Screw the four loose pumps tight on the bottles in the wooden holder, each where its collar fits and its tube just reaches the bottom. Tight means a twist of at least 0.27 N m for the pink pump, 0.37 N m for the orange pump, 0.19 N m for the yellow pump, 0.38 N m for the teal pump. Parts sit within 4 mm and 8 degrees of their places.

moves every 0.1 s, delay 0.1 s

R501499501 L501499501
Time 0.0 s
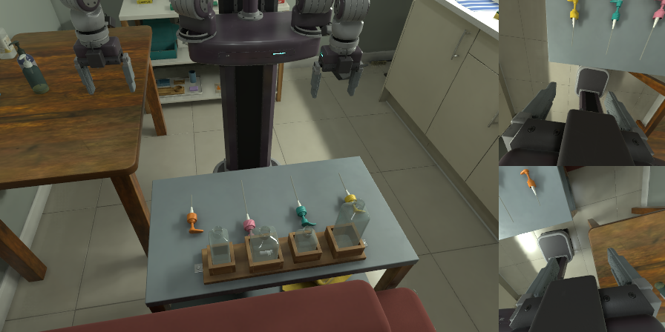C546 R408618433500600501400500492094e436516477 L556626440500600501400500491094e552516484

R501496501 L500496501
R500489501e500491500 L500490501e500491501
R500481501e500482500 L501482502e500482500
R500478502e499478499 L501478502e500478499
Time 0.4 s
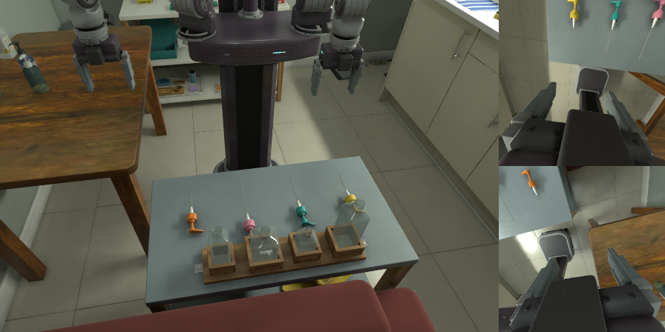C546 R408615433500600501400500492094e437514478 L556624440500600501400500491094e552514485

R501481502e499480499 L500481501e500480498
R501487501e499486499 L500487501e500487498
hold
L501499501
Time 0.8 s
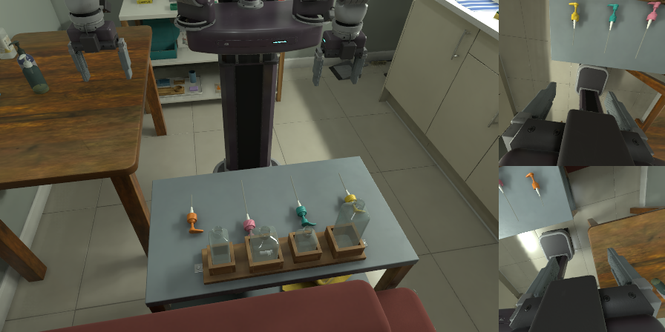C546 R408608433500600501400500492094e436506477 L556617441500600501400500491094e552506484

hold
hold
hold
B500500498
B500500492
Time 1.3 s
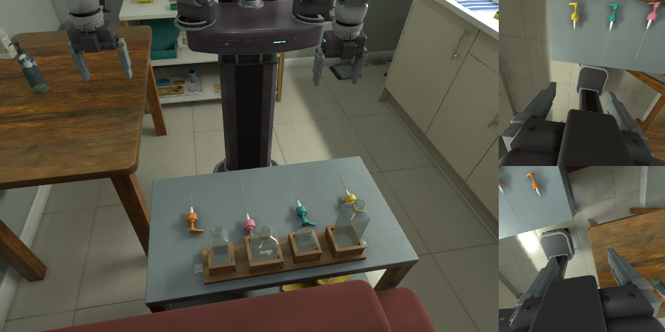C546 R408609433500600501400500492094e436506477 L556617440500600501400500491094e552506484

B500501482
B501501470
B501501460
B501501451
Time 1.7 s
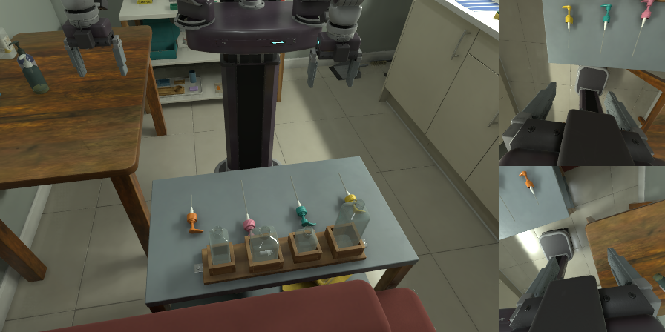C546 R403608439500600501400500498094e434506480 L551617437500600501400500497094e551506482

B501501442
B502502434
B502502429
B501502424
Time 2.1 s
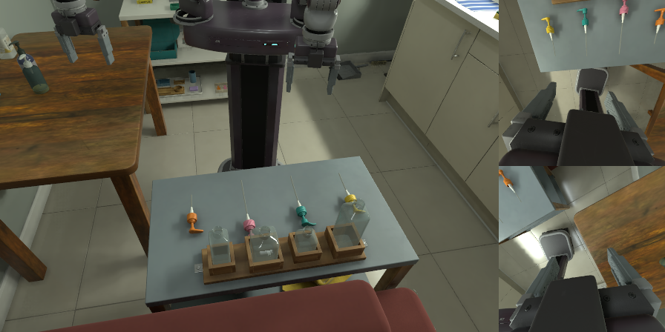C546 R389609457500600501401500515094e428506491 L535617429500600501401500515094e543506474

B501502420
B502502417
B502502417
B502502417
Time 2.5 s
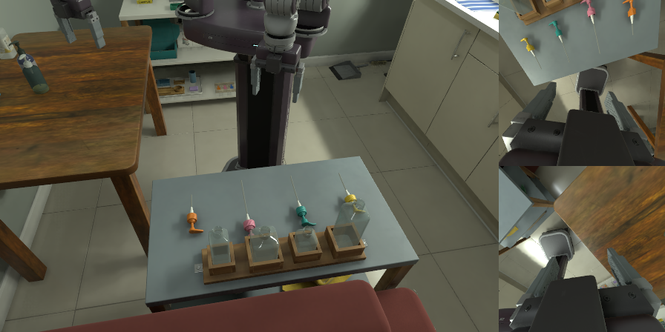C546 R377608484501600501407500538094e423506509 L512617424501600501407500537094e531506465

B502502418
B502502423
B501502427
B501502433
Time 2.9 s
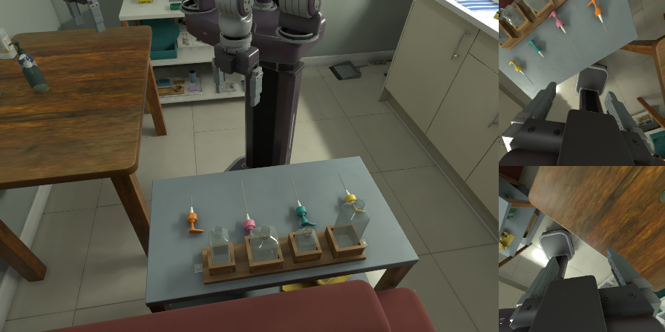C546 R371609513501600500419500558094e421506527 L488617423501600501418500557094e516506459

B501502441
B501501449
R501499500 B501501458
B501501468
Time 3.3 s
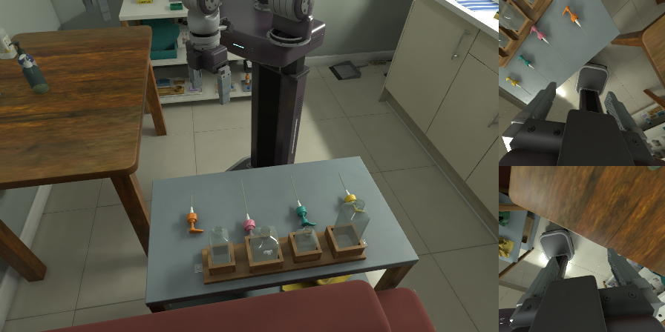C546 R371608535501600500429500571094e423506541 L472617427501600501429500570094e505506458

B501501478
B500500490
hold
hold
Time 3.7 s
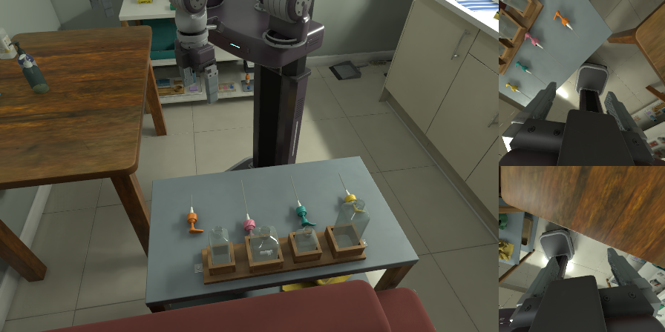C546 R372609542501600500433500575094e424506546 L467617428501600501433500574094e500506457

hold
hold
L504502498500499500500
L509507496500497500500
L516514492500494500500
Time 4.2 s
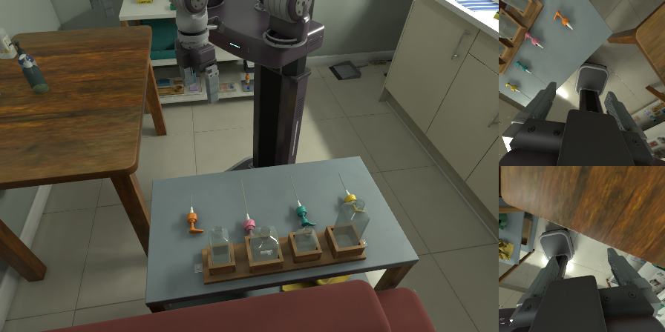C546 R372609542501600500433500574094e424506546 L468617428501600501432500574094e500506457

L523520488500491500500
L531528483500487500500
L538534479500484500500
L545541475500481500500
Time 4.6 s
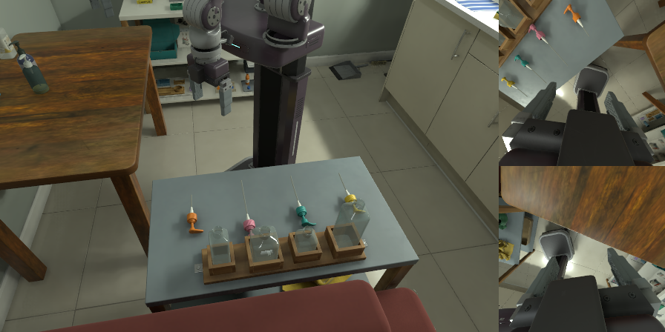C546 R372609542501600500433500574094e424506546 L476626423501600501423500564094e500510451

L549544473499479500500
L551546473499478499500
L551545474500479499500
L550545474501480499500
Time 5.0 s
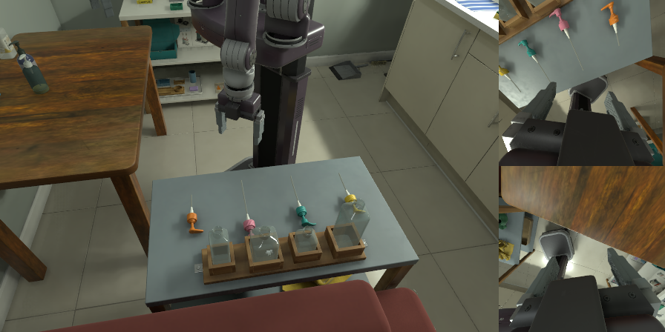C546 R372608542501600500433500574094e424506546 L495644412500600502408499540094e504521433

L551546473501479499487
L550546473501480499500
L550545474501482499478
L546542476501484499500
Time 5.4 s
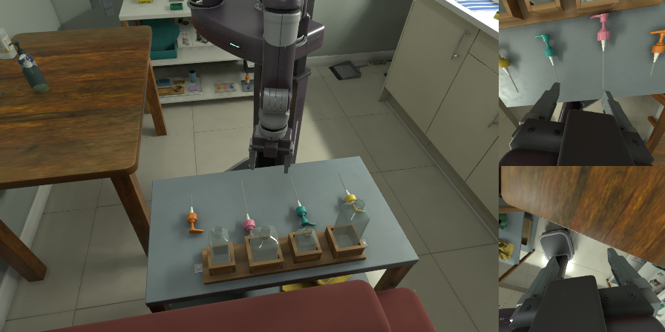C546 R372608542501600500433500574094e424506546 L514663401499600505401499512081e517538416

L542539478501486499493
L535532482501489499500
L528524486501492499500
L518515491500495499500
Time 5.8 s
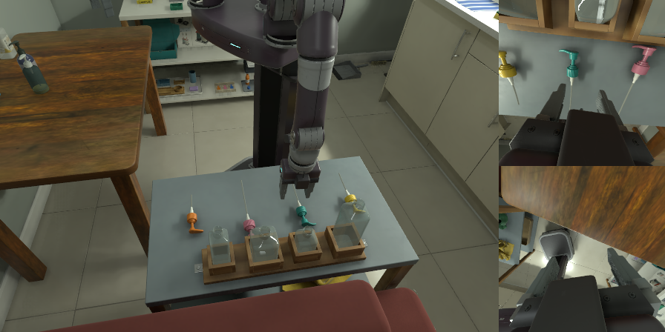C546 R372608541501600500433500574094e424506546 L531679392498600508400499492060e530555407

L510508495499497499500
L505503498
L503501499500499500500
hold
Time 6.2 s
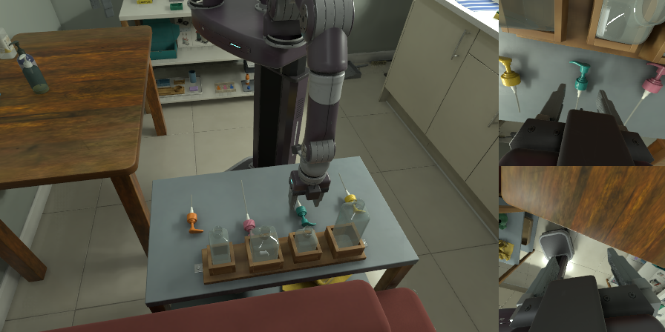C546 R372608541501600500433500574094e424506546 L536684389499600509401500486060e534561406

hold
hold
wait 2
L500499502
hold
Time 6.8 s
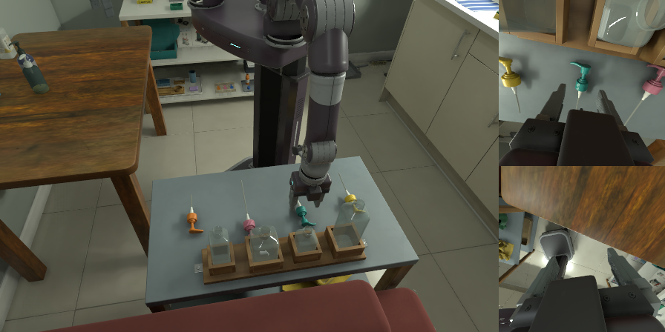C546 R372608541501600500433500574094e424506546 L537684388499600509401500486060e535561406

hold
L501498501
hold
L500500501
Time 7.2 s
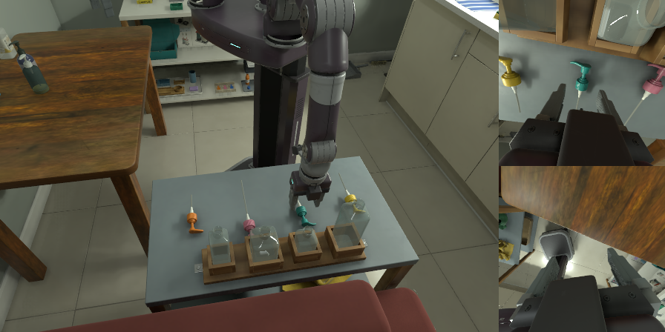C546 R372608541501600500433500574094e424506546 L537684389499600509401500486060e535561406

L500506501
L500513502
L499521503
L499525503
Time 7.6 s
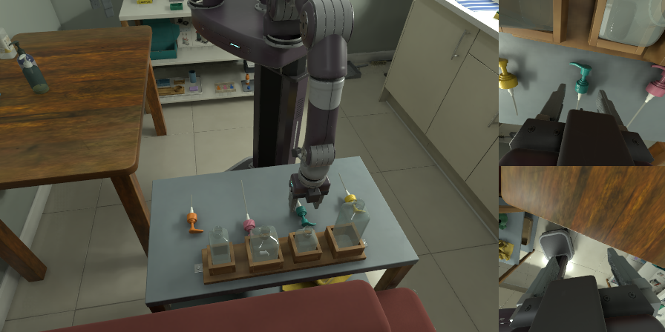C546 R372608542501600500433500574094e424506546 L537688389499600509401500486060e535564405

L500524503
L500517502499501500460
L500509502499500500460
L500502502499500500460
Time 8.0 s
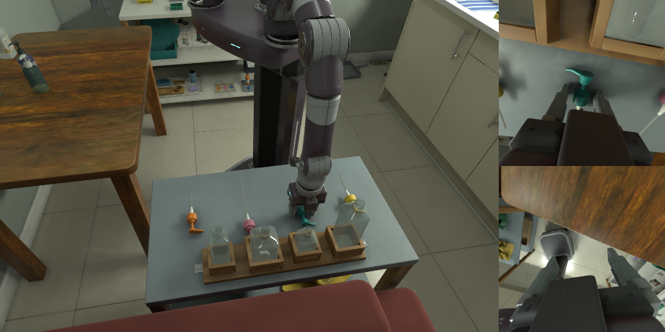C546 R372608541501600500433500574094e424506546 L536697390499600509401500487033e534573404

L501499501500500500490
L501499501500500500490
L500499500500500500490
L500499501
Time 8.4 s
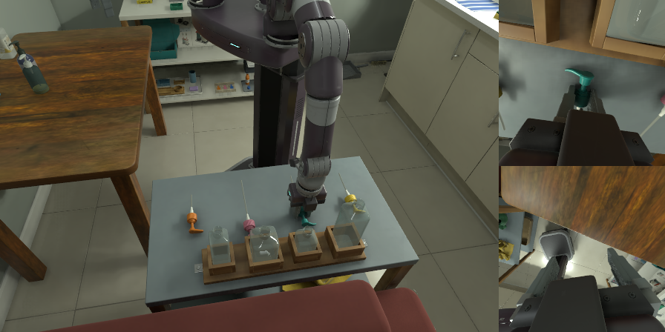C546 R372608541501600500433500574094e424506546 L536697390499600509401500486027e535573404

hold
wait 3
L500495501
L499490501
L495480500499502500500
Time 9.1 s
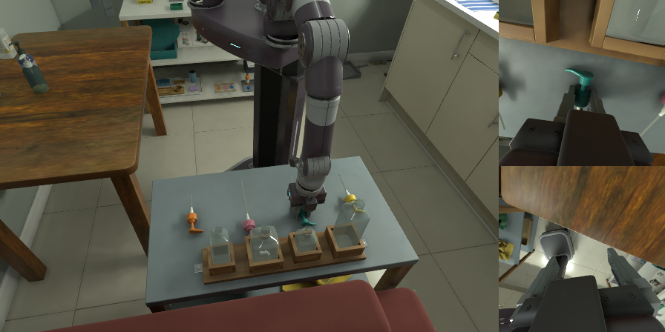C546 R372608541501600500433500574094e424506546 L536697390499600509401500486027e534573404

L490471499499503500500
L484460497496505499500
L478452495492507499500
L472446490485509500500
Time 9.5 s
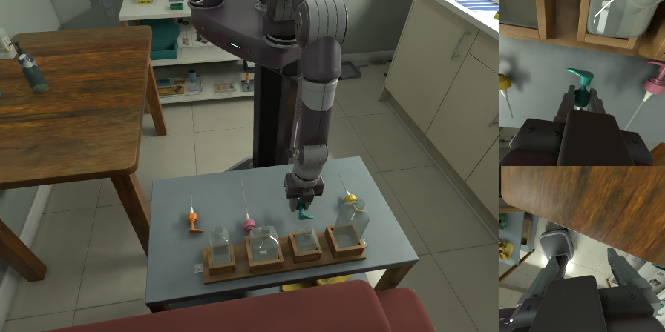C546 R372608541501600501433500574094e424506546 L532686389500600506400500490027e531562406

L467442484479511500500
Re501500500 L464441476474511501500e476450523
L463441468471510502500
L460440462469509504500
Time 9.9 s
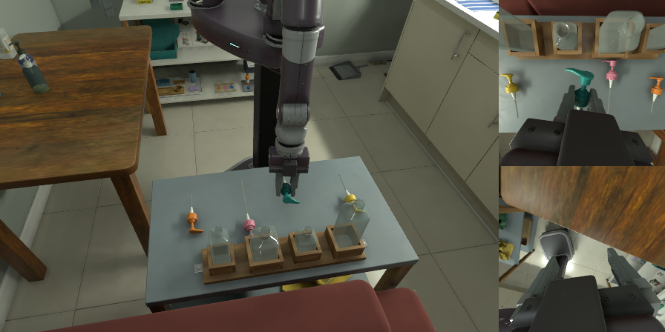C546 R372608542501600500433500574094e424506546 L520663383499597478400500505027e521540414

L462440460469509504500
L463439459468508505500
L463441459468508506500
L464448462469507507500
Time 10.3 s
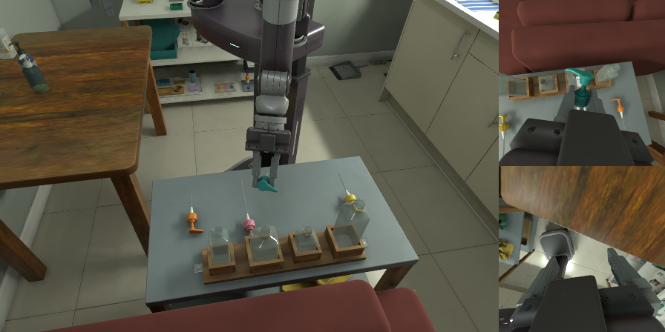C546 R372608542501600500433500574094e424506546 L504638366489579439401500517027e514528424

L463455464468507507500
L465466470468507508500
L468475477470506508500
L474485486473505508500
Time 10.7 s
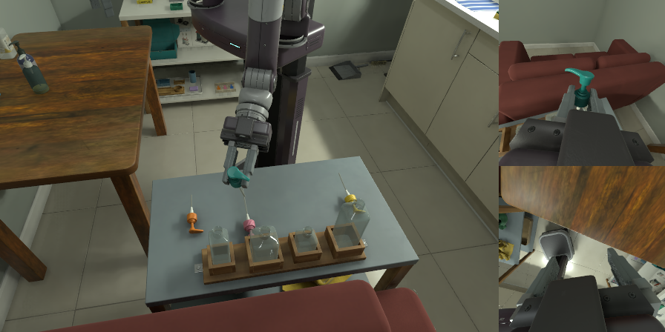C546 R372608542501600500433500574094e424506546 L488620352476544414404500527027e509530425

L479493494478504507500
L486497498484503505500
L492498500490502503500
L497499501
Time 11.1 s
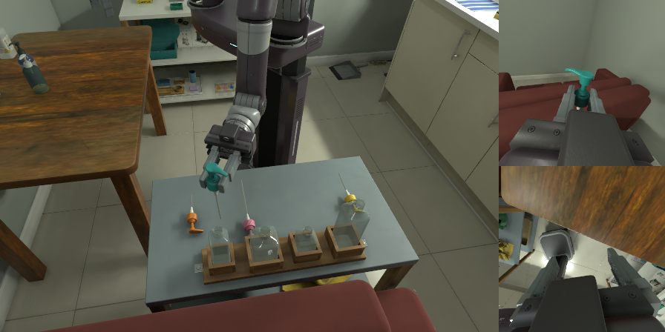C546 R372608542501600500433500574094e425506546 L479616347468513406405500532027e504543420

L500499501498501501500
hold
hold
hold
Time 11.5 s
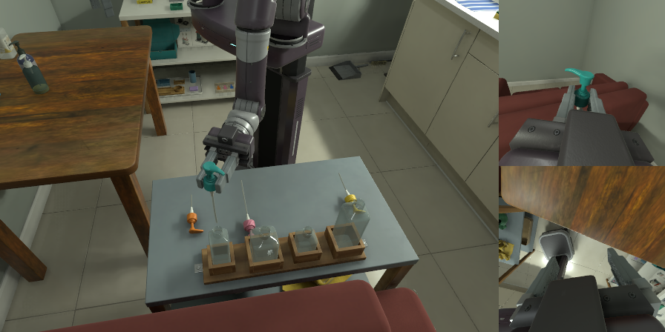C546 R372608542501600500433500574094e425506546 L478616348466509406406500534027e504545419

hold
L502506498
L503514496
L503526497
L502536500
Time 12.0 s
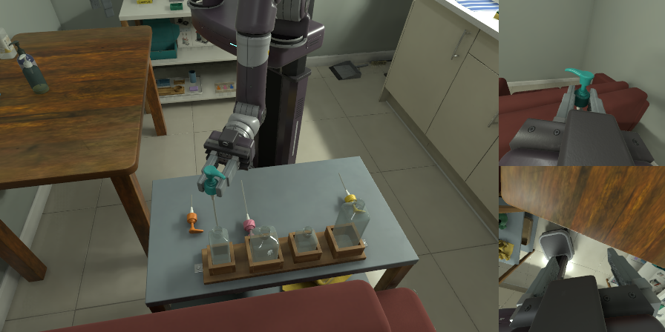C546 R372608542501600500433500574094e424506546 L478619346466508406406500534027e504548417

L502543504497500501500
L502546506495500502500
L502547506493500502500
L502544504493500502500
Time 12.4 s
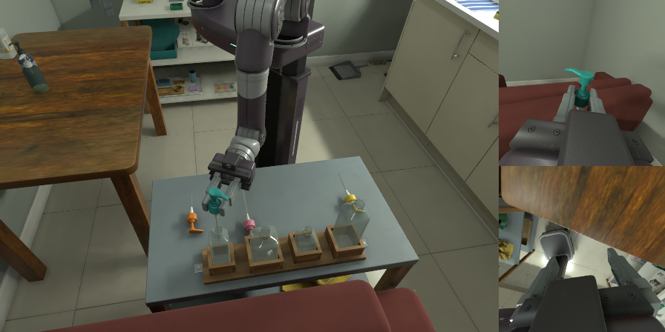C546 R372608542501600500433500574094e424506546 L479636347466504406406500534027e503566413

L501532503495500502500
L501521501497500501500
L500510501
L501505501
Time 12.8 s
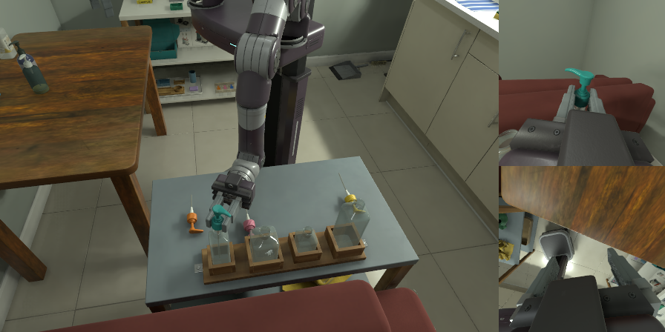C546 R372608541501600500433500574094e425506546 L479650347466496406406500534027e502585412

hold
hold
hold
hold
L500501501
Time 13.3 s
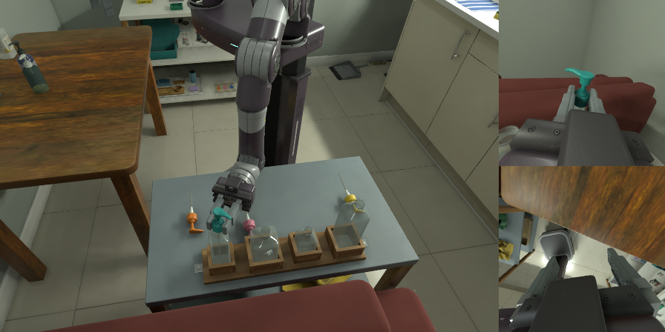C546 R372608542501600500433500574094e425506546 L479652347466496406406500534027e502586412

L500503502501500499500
L500502501
L500500499
L499499498
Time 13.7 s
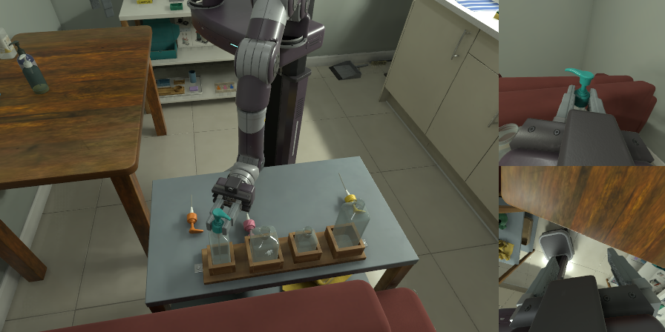C546 R372608542501600500433500574094e425506546 L479653347466498406406501534027e502587412

L499500498
L500502499503500499500
L501504501505500499500
L502502502504500499500
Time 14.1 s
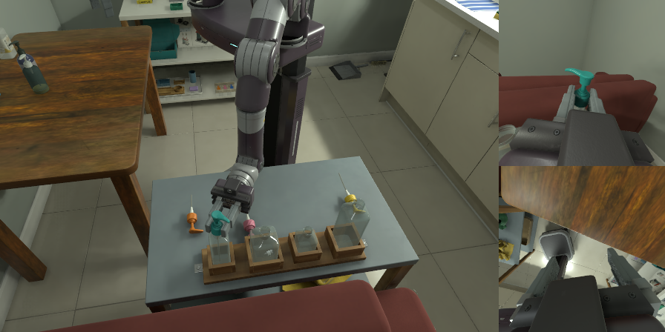C546 R372608542501600500433500574094e425506546 L479654347466500406406501534027e502587412

hold
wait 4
L500499500
hold
L501499500
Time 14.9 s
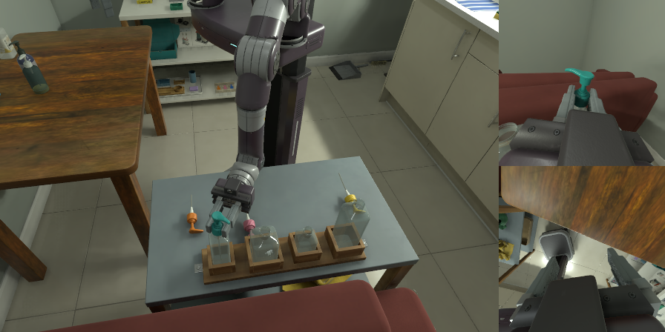C546 R372608542501600500433500574094e425506546 L479654347466503406406501534027e502585412

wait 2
L500501500502500499500
L500504500504500498500
L500504500504500499500
L501502501503500499529
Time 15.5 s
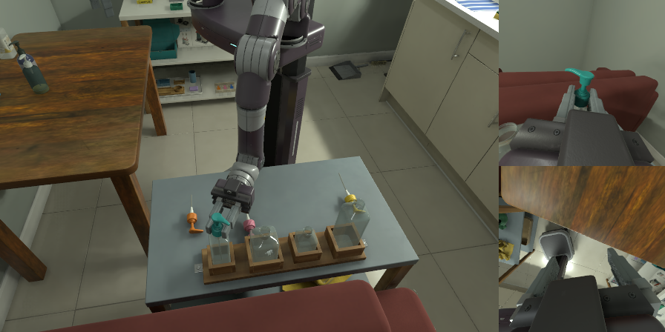C546 R372608542501600500433500574094e425506546 L479655346466506406406501534027e502585412

L501501501
hold
hold
L500499501500500500538
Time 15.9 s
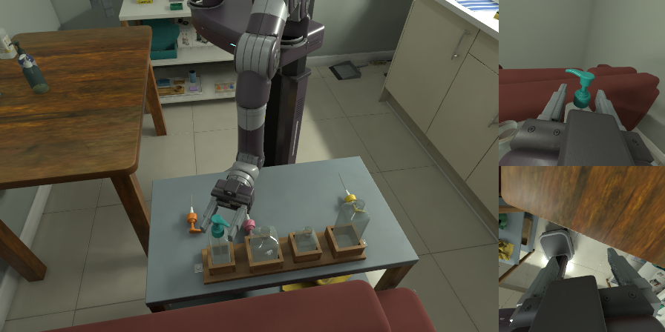C546 R372608542501600500433500574094e425506546 L479656346466509406406501534056e502584412

L500499501503500500500
L501499500506500499500
L501500500511499496500
L501500500517499494500
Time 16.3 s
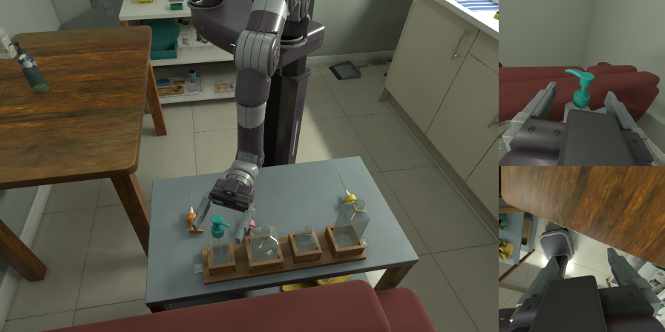C546 R372608542501600500433500574094e425506546 L479656346466513407406500534094e502582412

L500500501523499493500
L501501501527499491500
L501501501528500490500
L501501501529500490500
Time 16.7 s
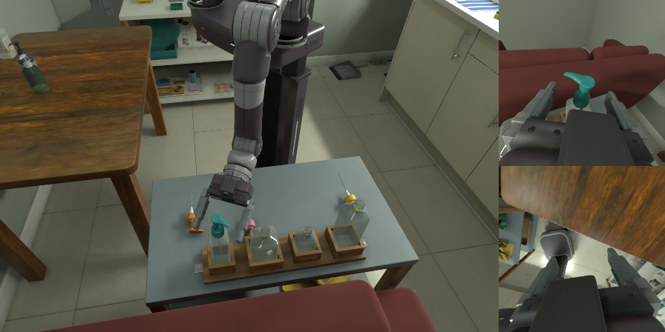C546 R372608542501600500433500574094e425506546 L479657347470543415405500533094e501566412

L501501502530500490500
L501500502530500490500
L502500502527500491500
L502500502524500492500
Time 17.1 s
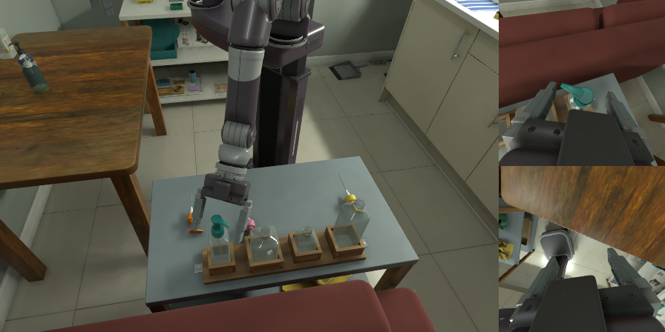C546 R372608542501600500433500574094e425506546 L479658347479577440406500533094e501552412

Re500501500 L501500503524500492500e496500488
L501501503526500491500
L502501503527496492500
L502499503524488494500
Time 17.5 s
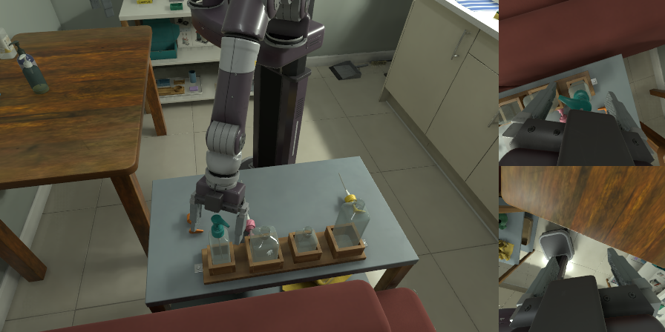C546 R372608542501600500433500574094e425506546 L479658348490595471406500533094e500551408

L502499503519477497500
L502499503513464499500
L501499503508454500500
L501500502504447500500
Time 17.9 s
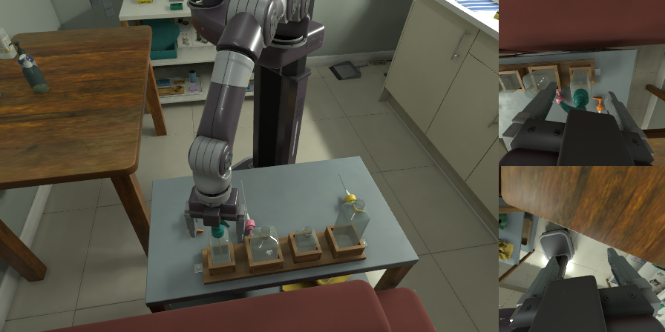C546 R372608541501600500433500574094e425506546 L480658348499600497400499501094e499562405

L501500501501443501500
L501499501500441501500
L500499501500441501500
L500499501500442500500
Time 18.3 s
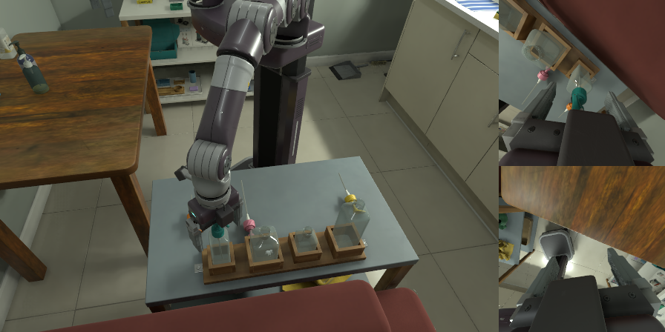C546 R372608542501600500433500574094e425506546 L480658348500600500430500429094e499565404

L500499501500452500500
L500499501500474500500
hold
hold
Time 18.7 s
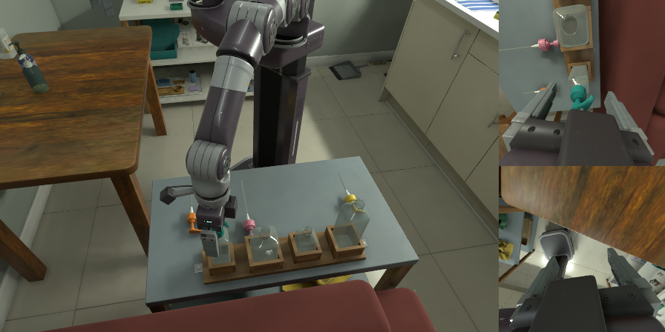C546 R372608542501600500433500574094e425506546 L479658348500600501487501401094e499565404

L501498501499500500500
hold
L501500502500500500460
L502503504500500500460
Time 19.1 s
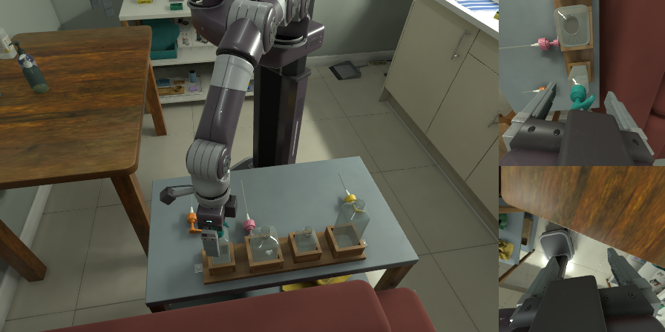C546 R372608542501600500433500574094e425506546 L480658348500600500487500401094e499564404

L503503505500500500460
L502501503500500500460
L501500502500500500460
hold
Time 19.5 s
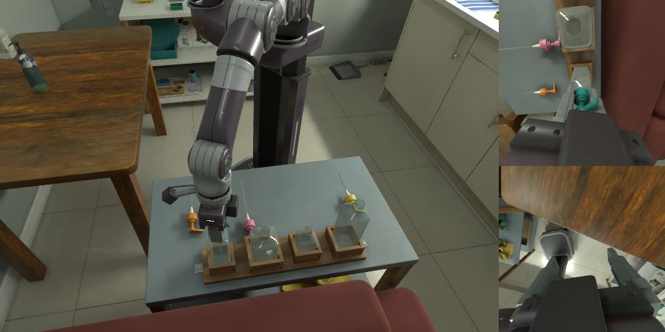C546 R372608542501600500433500574094e425506546 L480659349500600500487500401028e499564405

L501499501500511500500
L501499501500533500500
L501499501500551500500
L500499501500558500500
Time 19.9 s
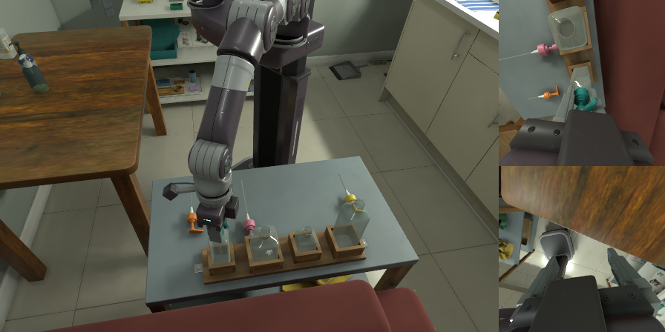C546 R372608542501600500433500574094e425506546 L480659349500600500467500406028e499564405

L500499501500559499500
L501499501500558499500
L501499501500558499500
L502499501499559499500
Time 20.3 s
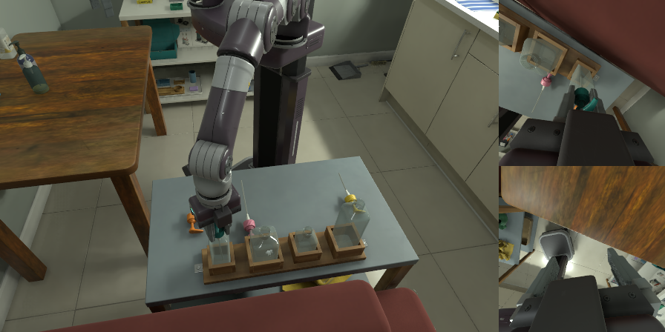C546 R372608541501600500433500574094e425506546 L480659349499600500408499462028e499564404

L502499502499559499500
L502499502499559499500
L502499501499558499500
L503499501499559499500
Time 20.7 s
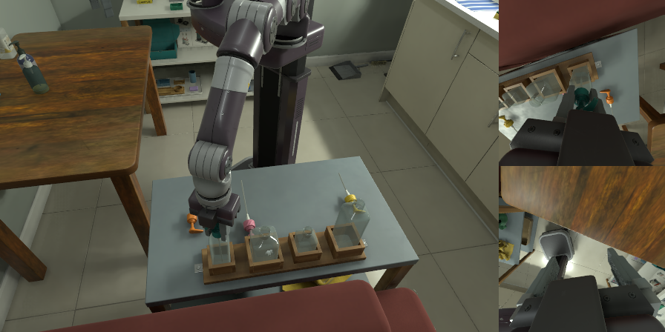C546 R372608541501600500433500574094e425506546 L479659349499600501410499544028e499564404

L503499501498559499500
L503499501498559499500
L504500500498559499500
L504500500498559499500
